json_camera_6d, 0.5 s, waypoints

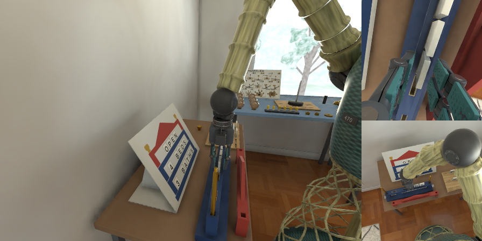R 146 150 644, 3 92 39, 96 8 -27, 30. Camera 515, -2 -92 -39
{"arm": {"position": [0.146, 0.150, 0.644], "rotation": [0.277, -0.387, 0.879, 0.960, 0.079, -0.267], "gripper": 0.030}}

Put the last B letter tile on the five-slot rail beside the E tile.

{"arm": {"position": [0.134, 0.091, 0.660], "rotation": [0.276, -0.387, 0.880, 0.961, 0.079, -0.267], "gripper": 0.030}}
